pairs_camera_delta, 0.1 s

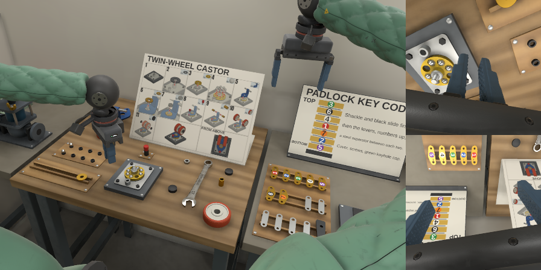R 247 -135 844, -6 83 56, -100 -9 3, 110. L -270 63 937, -6 83 55, -57 -48 66, 16. Base. Camera 665, 6 -83 -56

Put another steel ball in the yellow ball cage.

R: position x=-2 y=+0 z=+0 rotation rx=+0.0 ry=+0.1 rz=-0.1 | L: position x=-63 y=-15 z=+27 rotation rx=+0.7 ry=-8.2 rz=-5.9 grip=+2 | base forward=+0 left=+0 turn_left=-0.1
